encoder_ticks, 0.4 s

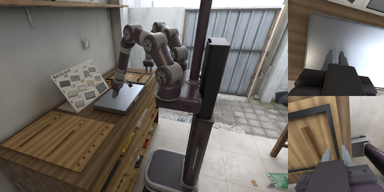R joints 46 45 21 81 -1 34 44, 369 -514 83, -1 1 -100, -100 0 1, 34. L joints -28 36 30 91 -59 11 85, 480 2 83, 33 0 -94, 0 -100 0, 22. Torso joints 765. Base. Camera -40 866 637, 28 -82 -50, -95 -31 -1
2575,2560,2282,2968,2042,2438,2554,34,1726,2453,2394,3082,1382,2169,3014,22,765,0,0,2048

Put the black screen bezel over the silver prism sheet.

2571,2610,2297,2942,2041,2391,2558,34,1709,2413,2119,3332,1804,2258,2611,53,765,0,0,2048
